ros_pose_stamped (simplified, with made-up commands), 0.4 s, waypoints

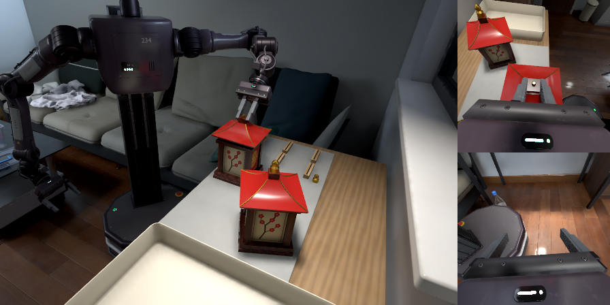R 103 -364 523, 58 58 -57, 71 -71 0, 110. L 511 257 997, 44 -59 -67, -80 -60 0, 25. Base. Camera 1232 -169 1338, -77 40 -50, 44 90 5
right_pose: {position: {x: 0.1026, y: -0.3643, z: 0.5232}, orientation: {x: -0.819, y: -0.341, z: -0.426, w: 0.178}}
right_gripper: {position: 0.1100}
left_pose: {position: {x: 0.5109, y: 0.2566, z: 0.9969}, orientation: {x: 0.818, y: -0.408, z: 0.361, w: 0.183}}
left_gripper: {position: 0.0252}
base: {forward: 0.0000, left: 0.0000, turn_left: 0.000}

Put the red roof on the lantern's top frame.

right_pose: {position: {x: 0.1024, y: -0.3644, z: 0.5232}, orientation: {x: -0.819, y: -0.341, z: -0.426, w: 0.177}}
left_pose: {position: {x: 0.5103, y: 0.2569, z: 0.9949}, orientation: {x: 0.818, y: -0.409, z: 0.362, w: 0.182}}
left_gripper: {position: 0.0004}
base: {forward: 0.0000, left: -0.0001, turn_left: 0.000}
